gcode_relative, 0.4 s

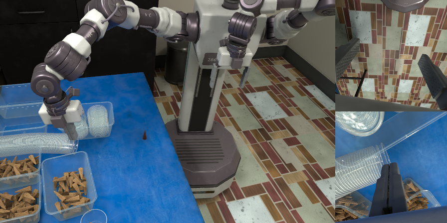R 503 -565 58, 2 19 -98, 10 98 19, 0. L 307 -37 138, 0 0 -100, 0 100 0, 104. Camera 1132 -381 723, -75 12 -65, 9 99 8

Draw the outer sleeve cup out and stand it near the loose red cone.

T1 G91 G1 X-0.7 Y-3.2 Z-1.9
